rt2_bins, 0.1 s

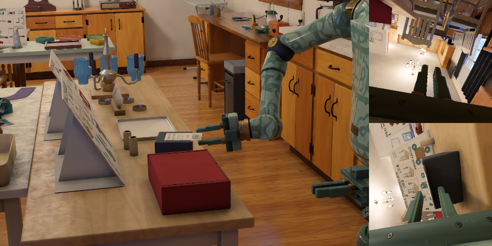R 547 -275 77, 98 -11 -14, -14 1 -99, 30. L 321 314 120, 99 15 -2, -15 99 -2, 12. Base. Camera 642 1563 630, -2 -96 -27, -100 3 -3

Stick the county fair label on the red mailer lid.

0 128 128 128 128 128 128 254 128 128 128 128 128 128 227 128 128 128
